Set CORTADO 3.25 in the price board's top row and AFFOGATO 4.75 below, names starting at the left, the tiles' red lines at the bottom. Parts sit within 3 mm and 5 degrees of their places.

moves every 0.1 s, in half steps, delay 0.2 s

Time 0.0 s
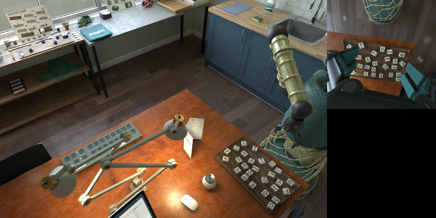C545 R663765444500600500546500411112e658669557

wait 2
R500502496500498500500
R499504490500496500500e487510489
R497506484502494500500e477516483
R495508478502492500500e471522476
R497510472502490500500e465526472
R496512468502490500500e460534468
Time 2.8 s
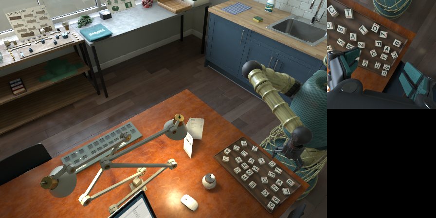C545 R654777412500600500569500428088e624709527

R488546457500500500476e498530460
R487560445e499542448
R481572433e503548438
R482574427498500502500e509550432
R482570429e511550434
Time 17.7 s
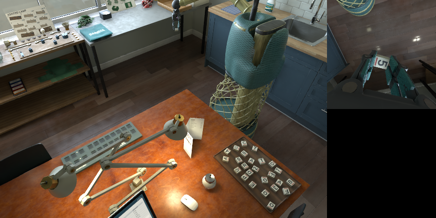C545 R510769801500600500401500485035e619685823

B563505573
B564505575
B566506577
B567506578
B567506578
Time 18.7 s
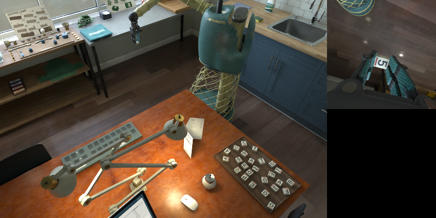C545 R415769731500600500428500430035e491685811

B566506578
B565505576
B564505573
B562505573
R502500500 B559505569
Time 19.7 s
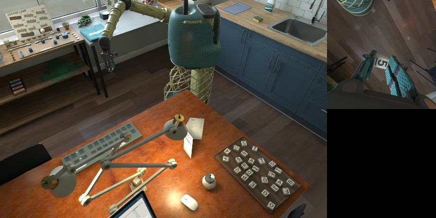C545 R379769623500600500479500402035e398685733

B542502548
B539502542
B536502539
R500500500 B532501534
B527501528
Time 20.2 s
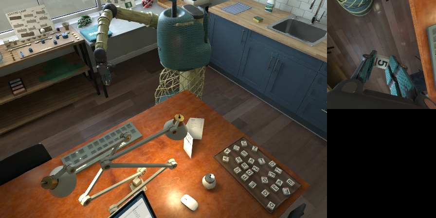C545 R382769583500600500500500400035e378685697

B523501525
R502498502 B520501520
R500500502 B515500514
R498500504 B511500510
B507500508
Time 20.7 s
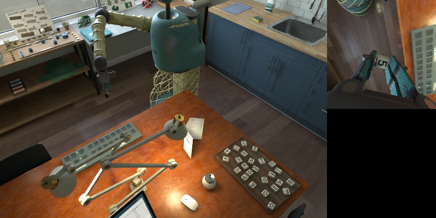C545 R386769562500600501511501401035e371685677

hold
hold
hold
hold
R500500498
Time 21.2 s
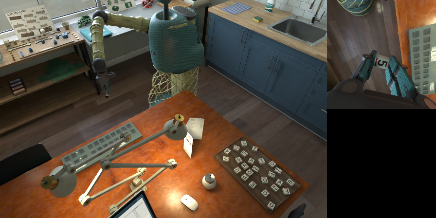C545 R386769560500600500512500401035e369685675

hold
hold
hold
hold
B501500501
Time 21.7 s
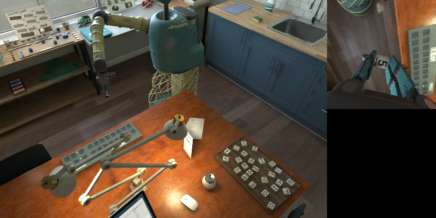C545 R387769559500600500513500401035e370685674

B506500506
B515500515
B525500524
R500504494 B534501531
B542501540
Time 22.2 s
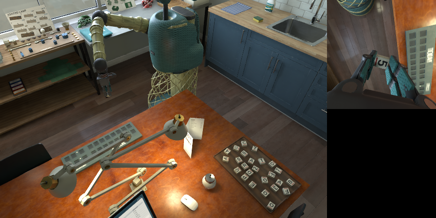C545 R390769552500600500517500401035e367685663

B549502547
B554502554
B558503558
R502500498 B561503562
B561503562
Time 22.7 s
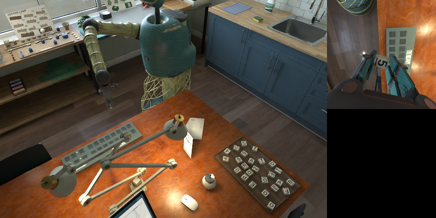C545 R401769516500600500534500406035e359685619

B559503561
B556503558
B552502553
B545502546
B537501539
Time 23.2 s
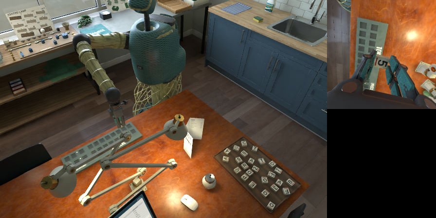C545 R426769476500600500555500417035e360685568

R500498504 B528501529
R498496504 B519501520
B509500510
R498496504
hold
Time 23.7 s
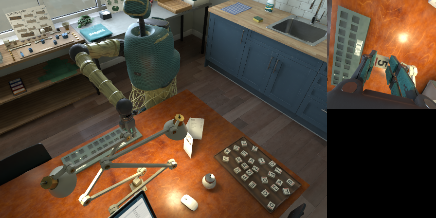C545 R440770458500600501564501423035e364685546

hold
hold
hold
hold
hold
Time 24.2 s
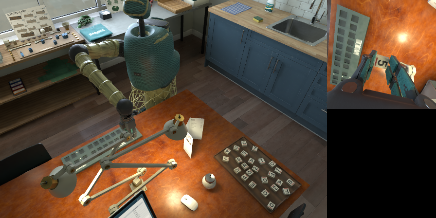C545 R440769458500600500564500423035e364685546

hold
R484506499
R466512498
R446518497
R430526496500502500500e451514512
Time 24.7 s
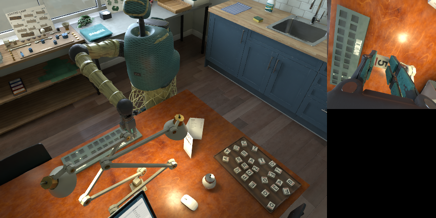C545 R438770458500600500564500423035e362685547

R410532497e437520515
R394534495500502500500e433520519
R386534494e433520521
R388536494e435524521
R388536494500502500500e439522523
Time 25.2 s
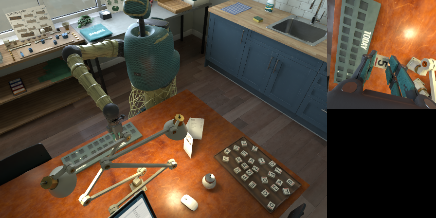C545 R415778457500600500563500423035e345690551

R386534494e443522523
R386532494500502502500e445524523
R386532496e447524523
R386532494e451526524
R386530494500502500500e453530522
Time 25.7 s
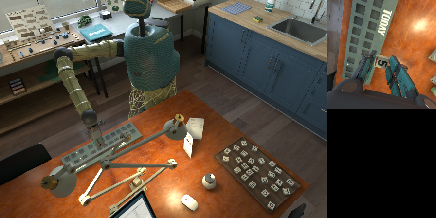C545 R383788455500600500562500422035e329697558

R386532494e457528522
R386534494500502502500e461530520
R390536494e463534518
R392540494e469534514
R406540495498502502500e473534511
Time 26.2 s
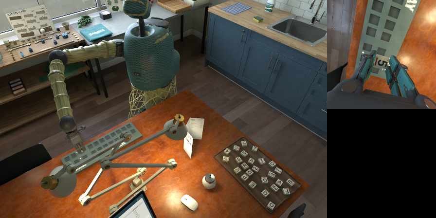C545 R351797454500600501561500421035e317706563

R426540498
R446536497500502502500
R464532498
R482526499
R490518499
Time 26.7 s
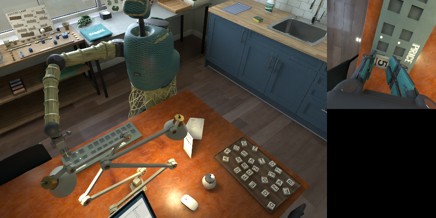C545 R329808452500600501560501420035e312714565

R498512500
R502506500
R502504500
hold
hold
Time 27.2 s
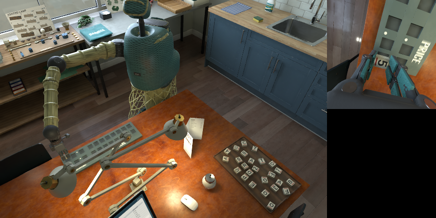C545 R327812452499600500560501420035e312716564

hold
R504508500
R506518498
R504522498
R502518500e496516500
R500512500
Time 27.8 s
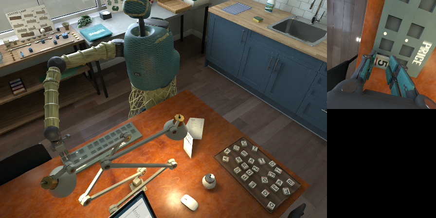C545 R328815452500600501560501420035e313717563

R500510500
R502510500
R502510500
hold
hold
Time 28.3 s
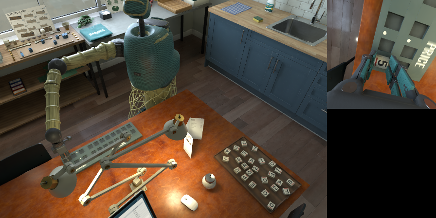C545 R328819452500600500560501420035e313720563

R500502502500500500510
R500502502500500500507
hold
hold
R500494498
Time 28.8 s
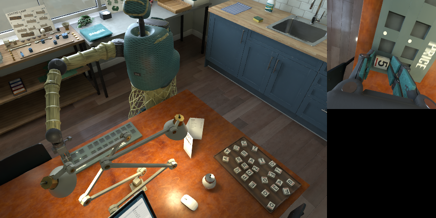C545 R328819452500600500560500420043e312720563

R500486500
R500476504
R495466512
R491458524
R482452537e468468542
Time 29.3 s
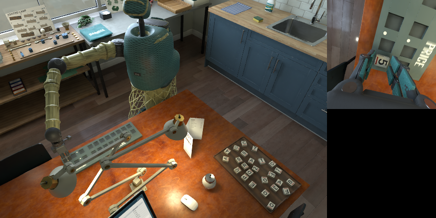C545 R328815453500600500560500420043e311716565

R478452547
R475456549
R480464545
R484474535
R489482523
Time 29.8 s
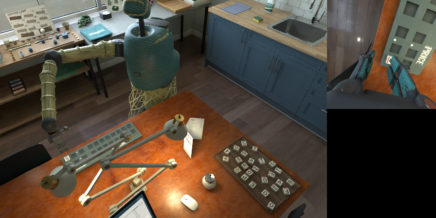C545 R322803464499600500560500420043e303707577

R493490516
R497494510
hold
R500496502
hold
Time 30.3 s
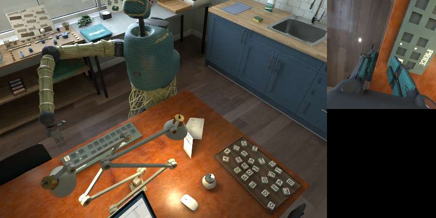C545 R320800469500600500560500420043e300704581

hold
hold
B498500502
B493500506
B485500513
